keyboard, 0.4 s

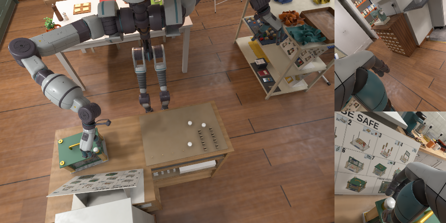R -447 1024 378, -1 100 2, -42 1 -91, 34, tips 21 31 153, 34 85 155, 9 85 155. L 573 801 979, 1 100 0, -96 1 27, 119, tips 22 14 152, 30 -130 154, 6 -130 154. Base. Camera 1210, -3 86 52, 100 4 0

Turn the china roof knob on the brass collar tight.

R> f1 w1 q34
